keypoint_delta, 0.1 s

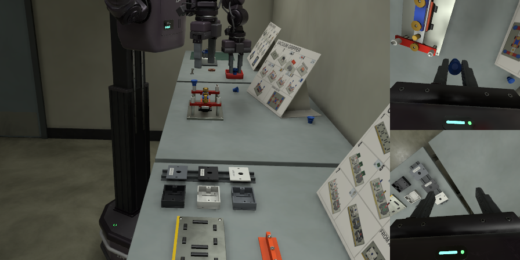R 34 235 1197, 0 100 0, 46 0 89, 79. L 170 346 1595, 0 100 0, 97 0 24, 24. Base. Camera 1390, 1 36 93, 100 -2 0

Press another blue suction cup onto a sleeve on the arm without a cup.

R500500500 L447505489497499496504499505 B500500500
